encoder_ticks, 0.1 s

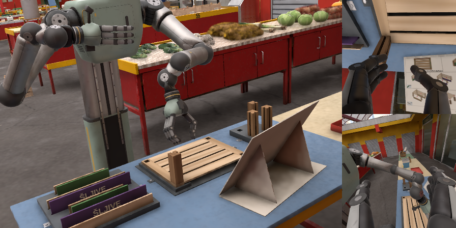R joints 22 47 12 130 -68 38 168, 408 -127 559, 4 100 -8, 100 -4 -8, 126, tips 0 -75 145, 23 74 147, 0 74 147, -23 74 147. L joints 54 15 -67 88 -74 -56 42, 592 -18 161, 46 -11 -88, 15 99 -4, 51, tips 0 35 145, 23 -34 146, 0 -33 146, -23 -34 147. Torso joints 909. Base. Camera 1642 -779 722, -78 53 -34, 59 80 -10
2295,2581,2190,3523,1279,2477,3962,126,0,-75,145,23,74,147,0,74,147,-23,74,147,2667,2213,1291,3049,1203,1413,2526,51,0,35,145,23,-34,146,0,-33,146,-23,-34,147,909,0,0,2048

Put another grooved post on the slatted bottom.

2294,2582,2192,3522,1279,2479,3962,126,0,-75,145,23,74,147,0,74,147,-23,74,147,2647,2294,1304,3135,1171,1423,2554,52,0,36,145,23,-34,146,0,-34,146,-23,-33,147,909,0,0,2048
